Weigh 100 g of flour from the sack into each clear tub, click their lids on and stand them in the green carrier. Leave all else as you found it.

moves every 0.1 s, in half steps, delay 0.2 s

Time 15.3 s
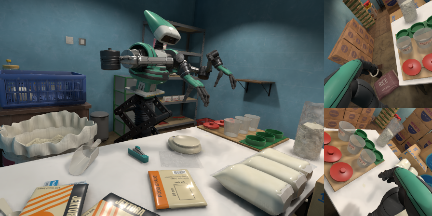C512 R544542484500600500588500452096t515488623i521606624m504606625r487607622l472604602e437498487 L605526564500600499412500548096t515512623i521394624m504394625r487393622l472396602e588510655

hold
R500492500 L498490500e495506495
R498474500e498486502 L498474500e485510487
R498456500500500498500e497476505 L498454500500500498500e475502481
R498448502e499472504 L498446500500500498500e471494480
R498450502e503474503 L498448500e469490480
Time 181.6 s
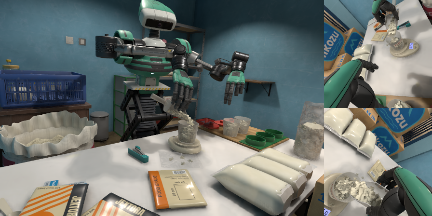C512 R520537428476597494534503406051t517511625i521577626m504576626r487575621l473574609e439484471 L581533468500600500540500592096t515512623i524394624m506394625r490459566l478461560e595505569

R531512512l500498500
R516504507
R469486490500500500500
R485492495
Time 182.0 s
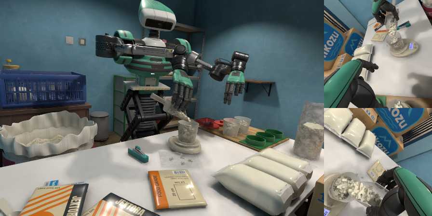C512 R520537428475597493534502406051t517511625i521577626m504576626r487575621l473573609e440484471 L581532468500600500540500592096t515512623i524394624m506394625r490459566l478461560e595505569

R531512512
R513504505e515498501
R467486491e467488499
R487492495e485492499
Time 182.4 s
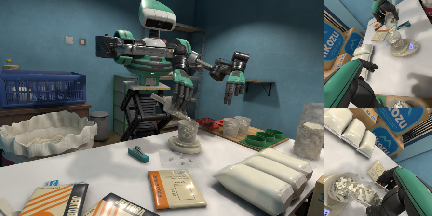C512 R520537428476597494534502406051t517511625i521577626m504576626r487575621l473573609e439484471 L581532468500600500540500592096t515512623i524394624m506394625r490459566l478461560e595505569

R531514512
R515504505
R463482488
R458478486
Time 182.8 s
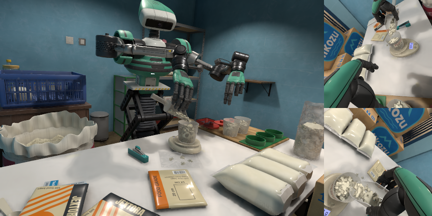C512 R520537428476597494534502406051t517511625i521577626m504576626r487575621l473573609e439484471 L581533468500600500540500592096t515512623i524394624m506394625r490459566l478461560e595505569

R490488500
R511498506
hold
hold
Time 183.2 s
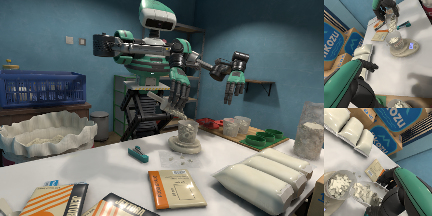C512 R515535426476597493534502406051t517511625i521577626m504576626r487575621l473573609e435483471 L581533468500600500540500592096t515512623i524394624m506394625r490459566l478461560e595505569

hold
Rt502557477l499498500
hold
hold
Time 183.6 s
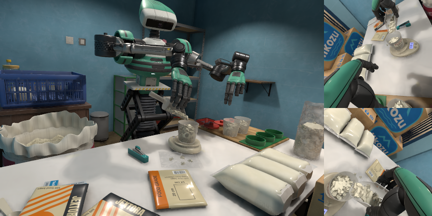C512 R517535427475597493534502406051t517511625i521577626m504576626r487575621l473573609e436483471 L581533468500600500540500592096t515512623i524394624m506394625r490459566l478461560e595505569

hold
hold
R483500497502500489500
R474504495504500483500
R509516504503500485500
